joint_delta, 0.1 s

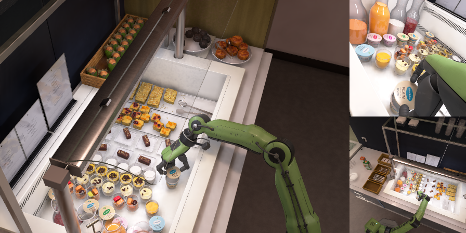R joints -28 140 67 62 134, 556 -381 79, -10 19 -98, 91 41 -1, 31, tips 16 15 108, 16 79 109, 6 45 64, -10 42 58. Torso joints 143. Camera 469 440 1283, 8 -67 -73, -98 -17 5

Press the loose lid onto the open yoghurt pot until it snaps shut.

R499500500499500485t500504499i500495500m500500500r500499501
